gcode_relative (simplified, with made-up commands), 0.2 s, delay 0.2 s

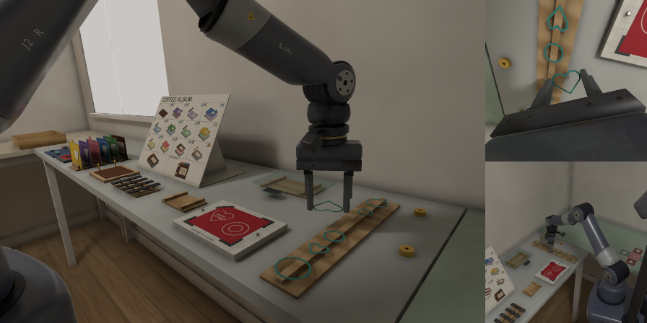R 532 -305 56, 0 -1 -100, -23 97 -1, 55. Base. Camera 18 -438 284, 82 51 -25, 51 -86 -6

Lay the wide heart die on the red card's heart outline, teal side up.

G91 G1 X-6.3 Y29.2 Z0.2 A-0.2 B-0.1 C20.4 S52.7
